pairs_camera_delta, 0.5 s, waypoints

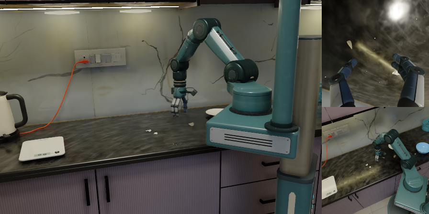R 92 24 1464, 3 97 24, -54 21 -81, 73, tips 0 -47 122, 10 41 121, -10 41 121. Camera 1349, -3 -97 -25

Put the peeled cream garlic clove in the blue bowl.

position x=+65 y=+34 z=+67 rotation rx=-0.2 ry=+3.0 rz=+1.4 grip=-31 thumb thumb_x=+0 thumb_y=+17 thumb_z=-14 index index_x=+0 index_y=-15 index_z=-12 middle middle_x=+0 middle_y=-15 middle_z=-12
